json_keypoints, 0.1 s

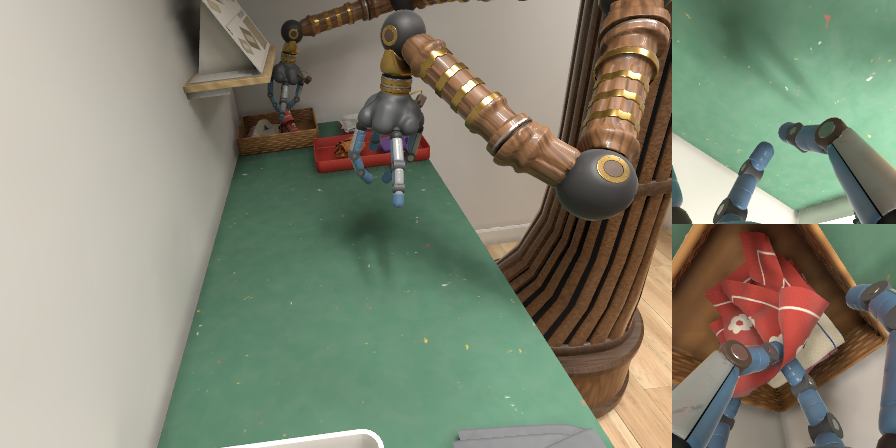R 855 -578 131, 29 0 -96, 96 3 29, 0, tips 0 -12 180, 93 0 179, 0 8 176, -93 0 179. L 591 294 219, 18 1 -98, -98 -3 -18, 16, tips 0 6 176, 139 0 161, 0 -30 179, -140 0 160. Base. Camera 706 1152 644, 0 -85 -52, -99 7 -10
{"right": {"points": [819.5, -578.5, 245.4, 845.0, -578.2, 127.7, 864.1, -577.7, 133.6], "thumb": [0.0, -11.7, 179.6], "index": [92.8, 0.1, 179.0], "middle": [-0.2, 7.9, 175.8], "ring": [-92.5, 0.0, 178.9]}, "left": {"points": [569.9, 292.9, 337.0, 573.3, 293.2, 215.7, 608.9, 294.2, 222.1], "thumb": [0.0, 5.8, 176.0], "index": [139.5, 0.2, 160.8], "middle": [0.0, -30.0, 178.6], "ring": [-140.4, -0.1, 160.4]}, "base": [0.0, 0.0, 0.000]}

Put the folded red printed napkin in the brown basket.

{"right": {"points": [822.3, -578.0, 243.5, 847.8, -577.7, 125.8, 866.9, -577.2, 131.7], "thumb": [0.0, -3.6, 175.3], "index": [92.5, 0.1, 179.1], "middle": [-0.3, 1.6, 172.2], "ring": [-92.2, 0.0, 178.9]}, "left": {"points": [569.8, 292.9, 337.0, 573.5, 293.0, 215.7, 608.7, 294.0, 222.1], "thumb": [0.0, 5.7, 176.0], "index": [140.0, 0.2, 160.3], "ring": [-139.9, -0.1, 160.0]}, "base": [0.1, -0.1, 0.000]}
